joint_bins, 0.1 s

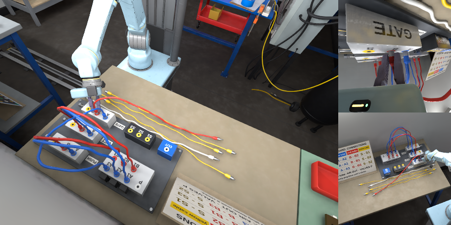R joints -23 20 -21 118 70 33 -109, 571 119 78, 51 41 -76, -63 78 0, 12. Torso joints 413. Camera 833 500 665, -54 -17 -82, -43 90 9

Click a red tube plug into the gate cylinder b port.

128 127 128 128 127 127 129 93 128
